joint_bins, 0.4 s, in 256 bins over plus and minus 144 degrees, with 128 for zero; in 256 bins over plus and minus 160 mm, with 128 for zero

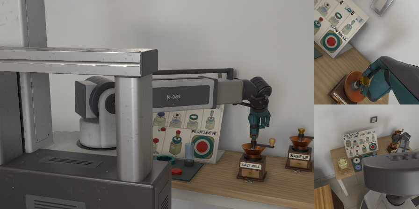R joints 46 88 90 28 -64 -53, 551 -399 167, -1 0 -100, 100 -2 -1, 20, tips 14 30 122, 24 64 123, 6 65 122, -9 31 76, -17 32 67. Torso joints 687. Base. Camera -942 -459 594, 94 28 -21, 29 -96 0

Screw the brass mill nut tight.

120 128 104 94 135 188 15 129 130 128 128 126 128 128 126 128 128 127 124 129 127 124 128 128 128 128
